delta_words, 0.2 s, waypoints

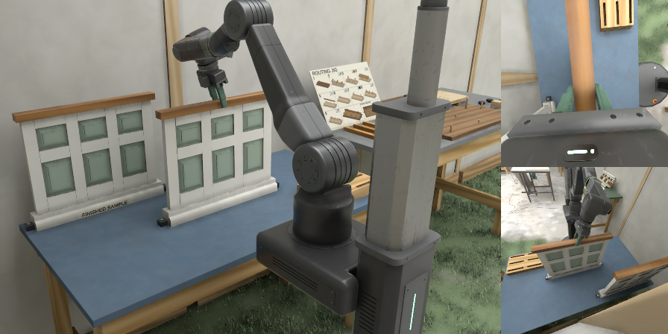R -108 422 1691, 25 95 20, 62 0 -78, 38. Base. Camera 821, 0 37 93, 100 0 0

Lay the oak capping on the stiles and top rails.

R down 2 open 15 B500500500
